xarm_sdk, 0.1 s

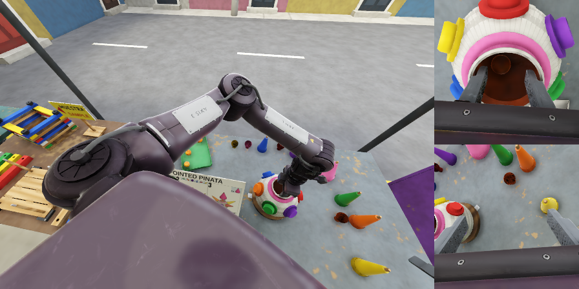R 398 -401 1089, 54 26 -80, -10 -92 -37, 110. L 459 -34 939, 0 0 -100, -92 -40 0, 51. Base. Head 40 54. Camera 111 44 1566, 45 38 -81, 64 -77 0
right.set_servo_cartesian([398.0, -401.0, 1089.0, -155.1, -28.2, -18.7])
right.set_gripper_position(850)
left.set_servo_cartesian([459.4, -33.9, 938.9, -180.0, 0.1, -66.6])
left.set_gripper_position(395)
base.move(0.0, 0.0, 0.0)
head.move(39.8, 53.6)

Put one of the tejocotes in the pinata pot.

left.set_servo_cartesian([459.4, -32.2, 939.2, -179.9, 0.0, -66.6])
